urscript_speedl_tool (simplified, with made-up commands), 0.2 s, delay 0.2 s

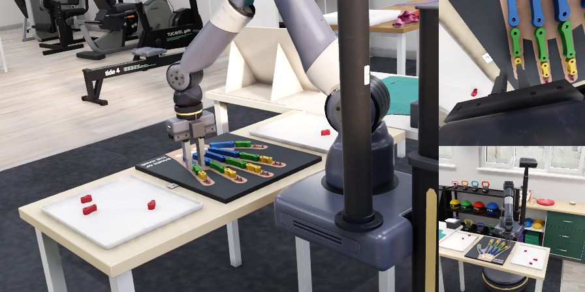R -111 516 1419, 0 100 0, 88 0 47, 22. Base. Camera 1375, -3 32 95, 100 10 0

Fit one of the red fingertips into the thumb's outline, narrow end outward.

speedl(in_tool([0.072, -0.218, 0.002, -0.01, 0.00, -1.50]), a=5)
rq_move(203)
set_base([0.000, 0.000, 0.00])
